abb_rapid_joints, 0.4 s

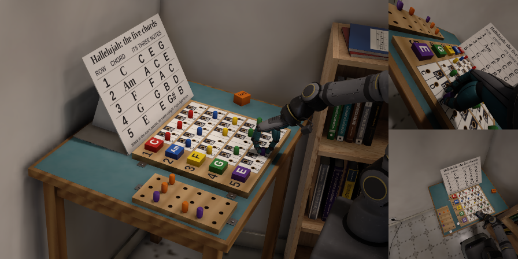R joints 20 -16 -2 136 44 34 -68, 397 -44 40, 5 4 -100, 96 26 5, 10, tips 13 28 104, 20 50 105, 5 51 106. Torso joints 349. Base. Camera 45 1283 918, 34 -78 -52, -90 -43 7
MoveAbsJ [19.7,-15.5,-1.7,136.4,44.3,33.9,-67.9], vmax, fine, tool0;
g_MoveTo 9.8;
Set_thumb [13.0,27.9,104.4];
Set_index [20.3,49.9,105.0];
Set_middle [4.7,50.5,105.7];
Set_torso [348.9];
Set_base [0.0,0.0,0.0];

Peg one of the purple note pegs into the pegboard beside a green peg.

MoveAbsJ [20.3,-16.8,-0.8,135.3,42.2,35.6,-65.1], vmax, fine, tool0;
g_MoveTo 16.0;
Set_thumb [13.1,25.4,104.5];
Set_index [20.4,53.2,105.1];
Set_middle [4.7,54.7,105.7];
Set_base [-0.1,0.0,0.0];
